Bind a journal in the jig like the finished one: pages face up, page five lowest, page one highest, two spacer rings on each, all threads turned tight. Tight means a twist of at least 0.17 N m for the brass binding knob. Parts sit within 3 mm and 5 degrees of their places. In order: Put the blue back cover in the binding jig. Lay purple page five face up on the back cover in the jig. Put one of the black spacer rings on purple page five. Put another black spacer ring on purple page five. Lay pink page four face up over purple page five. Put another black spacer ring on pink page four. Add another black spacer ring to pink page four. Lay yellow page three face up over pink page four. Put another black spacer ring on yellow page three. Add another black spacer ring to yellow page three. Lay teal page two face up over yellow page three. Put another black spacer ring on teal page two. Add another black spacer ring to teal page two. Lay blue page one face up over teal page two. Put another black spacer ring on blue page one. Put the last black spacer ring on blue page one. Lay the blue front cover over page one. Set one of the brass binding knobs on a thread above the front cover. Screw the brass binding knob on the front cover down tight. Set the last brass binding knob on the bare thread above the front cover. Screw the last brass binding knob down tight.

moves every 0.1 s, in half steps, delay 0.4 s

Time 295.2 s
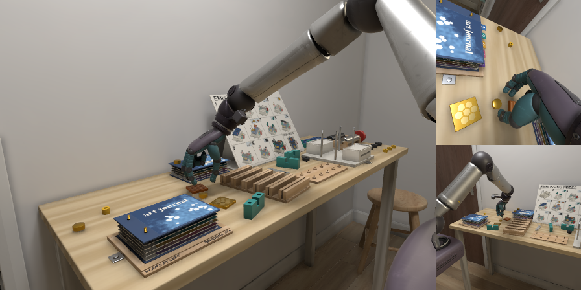C513 R487564428500600500402500482035t515522624i524572626m506572626r490540566l478539559e572469386

hold
hold
hold
R501498498
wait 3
Re521516515
Re540530527
Re553544537
Re553548537
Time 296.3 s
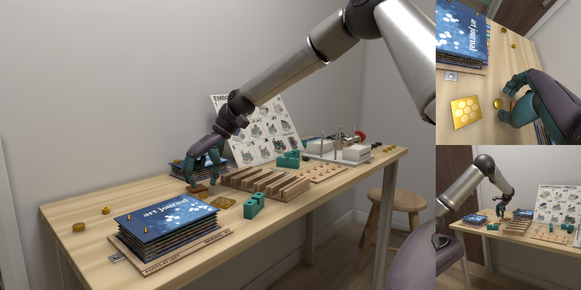C513 R487565428500600500402499479035t515522624i524572626m506572626r490540566l478539559e572470387

Re551554537
R501498498e550558536
Re548564536
Re543570536
Re542576534
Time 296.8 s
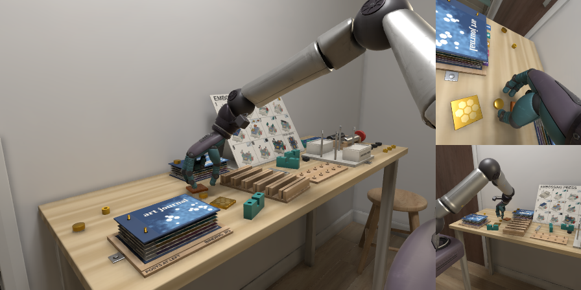C513 R487565427500600500402500479035t515522624i524572626m506572626r490540566l478539559e579476392

Re538582533
Re530572526
hold
hold
hold
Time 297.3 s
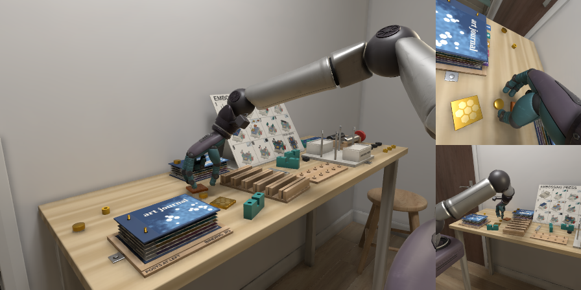C513 R487565427500600499402500479035t515522624i524572626m506572626r490540566l478539559e589489399

R501498498
hold
hold
R501506498501494498500
R503516499501490498500
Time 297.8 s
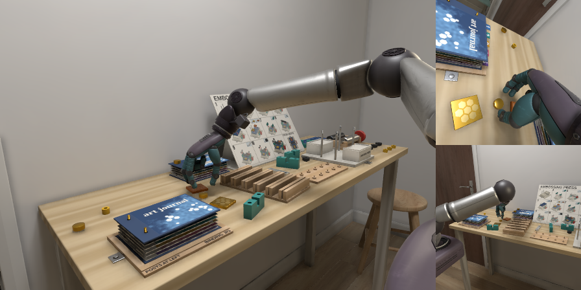C513 R487565427500600500402499479035t515522624i524572626m506572626r490540566l478539559e593498402

R502524501500486500500
R502528501500486500500
R502528501500488500500
R501528498
hold
R501508498
hold
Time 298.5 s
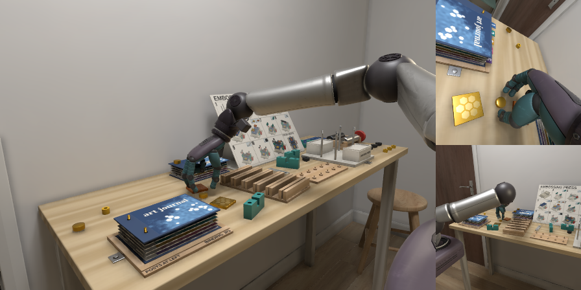C513 R487568428500600500404500473035t515522624i524572626m506572626r490540566l478539559e592501404

hold
hold
Rt500511500i500493499m500489499
hold
Rt500505500i500494500m500494500
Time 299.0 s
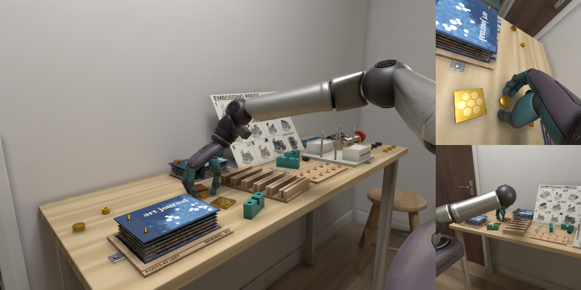C513 R487572428500600500405500470035t515522624i524572626m506572626r490540566l478539559e591503404

Rt500499500i500496500
Rt500502499i499500500m500499499
Rt501508498i499499499m500497499r500501498l501500499
Rt501509498m500497499r500500497l501500497
Rt500506499r500500497
Ri500497500r500500497l500500497
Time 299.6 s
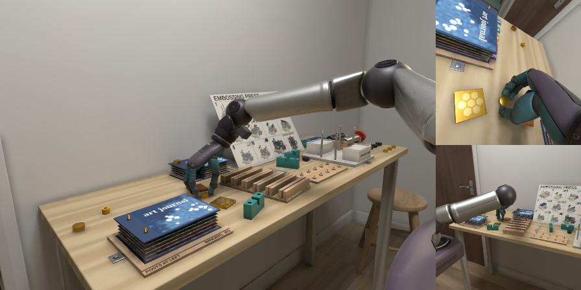C513 R487572428500600500405500470021t515528625i524565626m506563626r490540566l478539559e591503404

Rr500500497
R501488498t500506498i499496499m500496498r500500497l500500498
R501470498t500507499i499496499m500495499l500501498e503492497
R499440497r500501498l500501498e502478492
R497412495t500508498m500496499l500501498e502462488
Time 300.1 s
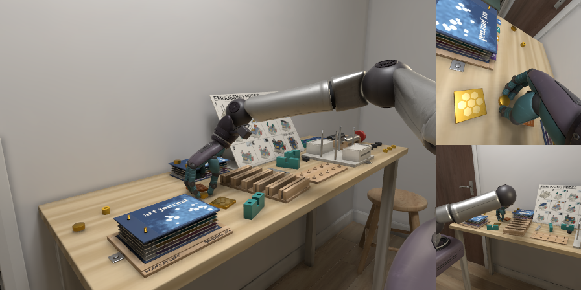C513 R487572428500600500405500470019t515531624i524566625m506563625r490540562l479539556e591503404

R487398475502502501500e495448484
R468404446r499501499l500501499
R451430416500504500500
R436460395500506500500
R430482382t501508498r500501499
